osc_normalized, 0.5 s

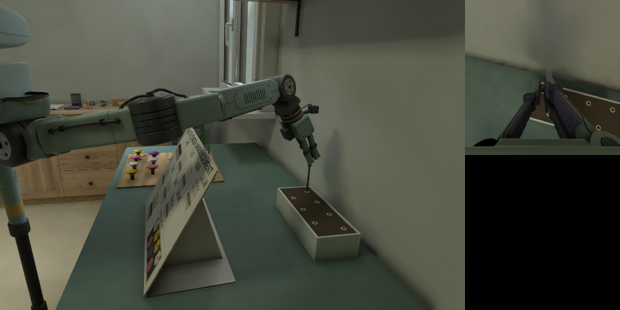R 989 32 183, 53 12 -84, 23 -97 0, 5. Base. Camera 565 -778 465, 20 93 -31, 98 -21 2

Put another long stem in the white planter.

[0.000, 0.000, 0.000, 0.000, 0.000, 0.000, 0.51, 0.000, 0.000, 0.000]
